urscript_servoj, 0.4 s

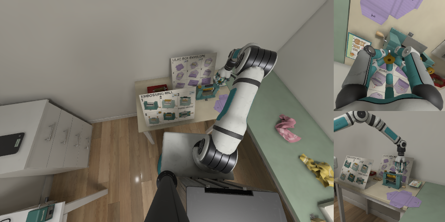R joints 20 55 72 0 54 -98, 681 -225 174, -1 0 -100, 21 98 0, 21, tips 0 -19 145, 17 -5 145, 10 15 145, -11 15 145, -17 -6 145. Torso joints 816. Base. Camera 6 190 921, 44 3 -90, 6 -100 0
servoj([0.3482, 0.9558, 1.2486, -0.0017, 0.9427, -1.7048])
rq_move(221)
set_thumb([0.000, -0.019, 0.145])
set_index([0.017, -0.005, 0.145])
set_middle([0.010, 0.015, 0.145])
set_ring([-0.011, 0.015, 0.145])
set_little([-0.017, -0.006, 0.145])
set_torso([0.816])
set_base([0.000, 0.000, 0.0000])

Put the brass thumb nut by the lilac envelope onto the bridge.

servoj([0.3471, 0.9588, 1.2543, -0.0008, 0.9261, -1.7063])
rq_move(244)
set_thumb([0.000, -0.009, 0.140])
set_index([0.006, -0.001, 0.139])
set_middle([0.004, 0.003, 0.138])
set_ring([-0.004, 0.003, 0.138])
set_little([-0.006, 0.000, 0.139])
set_base([0.000, 0.000, 0.0002])
